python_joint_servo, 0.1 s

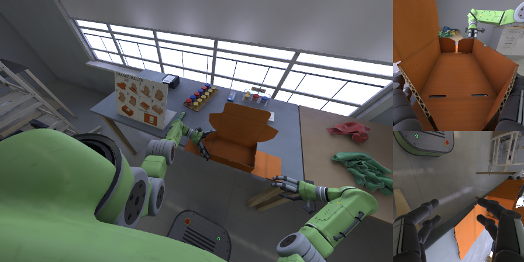R joints 36 -9 53 53 106 -152 -46, 445 -273 789, 9 69 -72, 5 72 70, 73, tips 18 -45 146, 18 44 147, -18 45 146, -18 -44 147. L joints 19 14 49 3 115 -125 16, 529 103 811, 1 -97 -22, -100 -1 0, 126, tips 19 94 133, 18 -95 133, -18 -94 134, -18 94 134. Torso joints 649. Base. Camera 102 31 1489, 56 26 -79, 41 -91 0
right.servo_j([0.630, -0.164, 0.921, 0.928, 1.845, -2.653, -0.802])
right.gripper.move(0.073)
right.move_thumb(0.018, -0.045, 0.146)
right.move_index(0.018, 0.044, 0.147)
right.move_middle(-0.018, 0.045, 0.146)
right.move_ring(-0.018, -0.044, 0.147)
left.servo_j([0.327, 0.241, 0.857, 0.049, 2.001, -2.190, 0.276])
left.gripper.move(0.126)
left.move_thumb(0.019, 0.094, 0.133)
left.move_index(0.018, -0.095, 0.133)
left.move_middle(-0.018, -0.094, 0.134)
left.move_ring(-0.018, 0.094, 0.134)
torso.move(0.649)
base.move(0.000, 0.000, 0.000)

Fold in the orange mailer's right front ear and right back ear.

right.servo_j([0.581, -0.229, 1.077, 0.894, 1.910, -2.696, -0.731])
right.move_thumb(0.018, -0.044, 0.146)
right.move_index(0.018, 0.045, 0.147)
right.move_ring(-0.018, -0.044, 0.146)
left.servo_j([0.327, 0.254, 0.799, 0.095, 2.000, -2.189, 0.276])
left.move_thumb(0.019, 0.093, 0.134)
left.move_index(0.018, -0.094, 0.134)
torso.move(0.655)
